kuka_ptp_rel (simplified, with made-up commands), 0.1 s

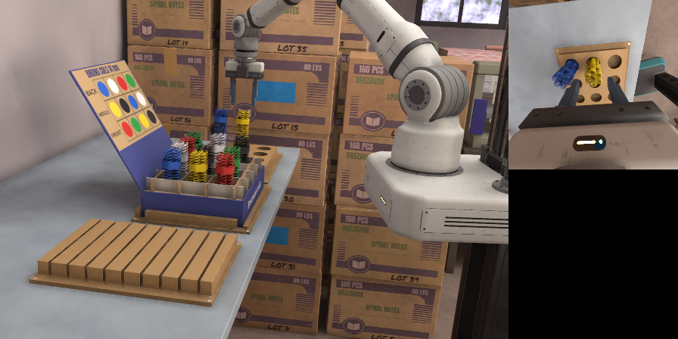R joints 52 47 71 0 62 48, 465 -522 167, 0 0 -100, -98 18 0, 53. Torso joints 544. Base. Camera 458 1178 447, -2 -96 -28, -100 1 4

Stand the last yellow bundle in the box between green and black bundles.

PTP_REL {A1 -0.04, A2 0.99, A3 0.39, A4 0.00, A5 -1.37, A6 0.04}
